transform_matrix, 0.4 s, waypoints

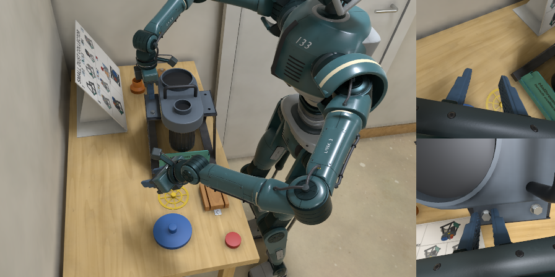R 511 -189 225, -4 0 -100, -7 100 0, 19. L 550 153 186, 51 -51 -69, -71 -71 0, 45. Base. Camera 598 860 1084, -20 -67 -72, -97 22 6
right matrix: -0.997 -0.069 -0.039 0.511 -0.069 0.998 0.002 -0.189 0.039 0.004 -0.999 0.225; gripper: 0.019
left matrix: 0.491 -0.707 0.509 0.550 -0.489 -0.707 -0.511 0.153 0.721 0.002 -0.693 0.186; gripper: 0.045
base: 0.000 0.000 0.000

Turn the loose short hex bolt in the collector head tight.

right matrix: -0.935 -0.354 -0.038 0.511 -0.354 0.935 0.001 -0.188 0.035 0.014 -0.999 0.225; gripper: 0.009
left matrix: 0.491 -0.707 0.509 0.550 -0.488 -0.708 -0.511 0.153 0.722 0.002 -0.692 0.187
